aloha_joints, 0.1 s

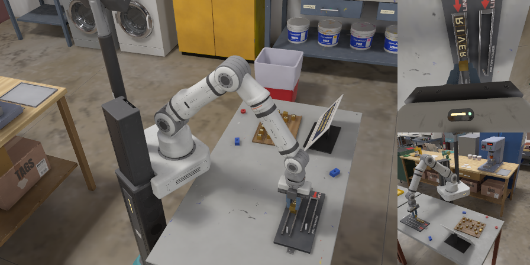R joints 71 42 104 0 34 81, 235 -505 74, 0 0 -100, 47 -88 0, 21. Torso joints 598. Base. Camera -589 -1168 1244, 44 66 -61, 79 -60 -9
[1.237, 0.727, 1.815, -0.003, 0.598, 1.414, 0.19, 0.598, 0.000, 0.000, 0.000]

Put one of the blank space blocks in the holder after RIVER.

[1.238, 0.756, 1.812, -0.001, 0.572, 1.404, 0.10, 0.598, 0.000, 0.000, 0.000]
